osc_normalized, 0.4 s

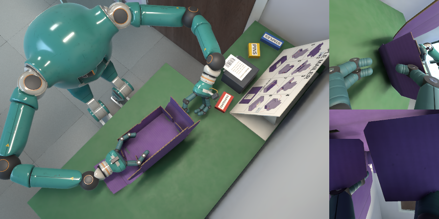R 556 -89 75, 10 98 -18, -99 11 8, 70, tips 0 -44 146, 12 44 146, -12 43 147. L 617 157 76, 25 -80 -55, -45 -59 67, 46, tips 0 32 130, 12 -31 131, -12 -31 131. Base. Camera 817 -140 1159, -26 20 -95, 70 71 -4

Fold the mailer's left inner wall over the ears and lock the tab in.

[0.000, 0.000, 0.000, 0.000, 0.000, 0.000, -0.12, 0.000, 0.000, 0.000, 0.000, 0.000, 0.000, 0.000, 0.000, 0.000, -0.021, -0.280, 0.055, -0.062, 0.004, -0.037, 0.08, 0.000, 0.029, 0.022, 0.000, -0.015, 0.014, 0.000, -0.013, 0.014, 0.000, 0.000, 0.000]
